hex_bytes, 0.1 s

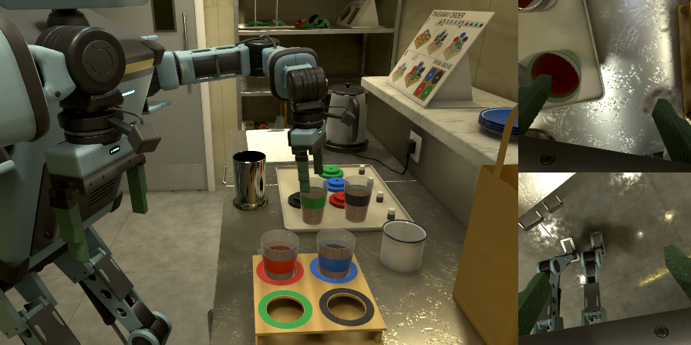R -193 261 440, 0 100 0, -32 0 -95, 110. L 115 365 814, 10 99 -5, -39 -1 -92, 98. Base. Camera 517, -1 40 92, 100 1 0

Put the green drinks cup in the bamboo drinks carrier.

80080080080080080000078472F8017EE81B8001BB800800800
